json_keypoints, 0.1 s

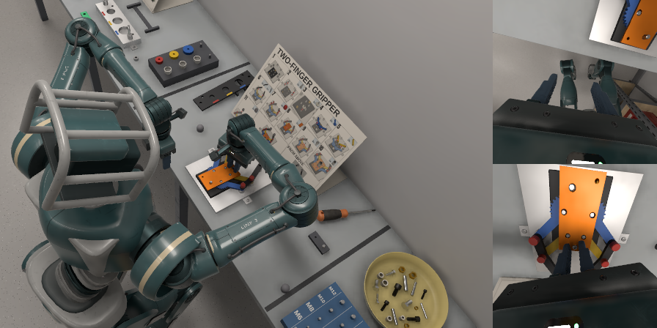R 445 -74 849, 0 0 -100, -5 100 0, 15. L 286 83 906, 0 0 -100, -26 -97 0, 65. Base. Camera -166 -463 1995, 47 27 -84, 65 -75 13
{"right": {"points": [444.1, -74.7, 969.5, 445.5, -92.2, 849.4, 443.7, -56.8, 849.5]}, "left": {"points": [285.7, 83.4, 1026.1, 274.7, 42.2, 906.2, 296.8, 124.4, 906.1]}, "base": [0.0, 0.0, 0.000]}

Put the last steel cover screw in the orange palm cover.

{"right": {"points": [444.1, -74.7, 976.5, 445.7, -95.7, 856.4, 443.5, -53.3, 856.5]}, "left": {"points": [285.9, 83.6, 1026.0, 274.9, 42.3, 906.1, 297.0, 124.6, 906.0]}, "base": [0.0, 0.1, 0.000]}
